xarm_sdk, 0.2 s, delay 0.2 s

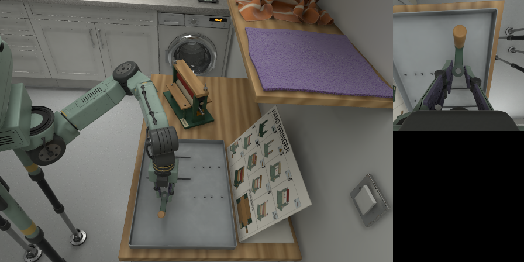R 563 -259 128, -2 -3 -100, -92 39 0, 24. Base. Camera 447 -708 890, 30 64 -71, 93 -36 7
arm.set_servo_cartesian([563.3, -259.1, 128.3, 179.8, -2.0, -112.7])
arm.set_gripper_position(171)
base.move(0.0, 0.0, 0.0)

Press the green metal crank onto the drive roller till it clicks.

arm.set_servo_cartesian([644.9, -180.7, 129.0, 179.7, 15.3, -105.3])
arm.set_gripper_position(3)
base.move(0.1, 0.2, 0.0)
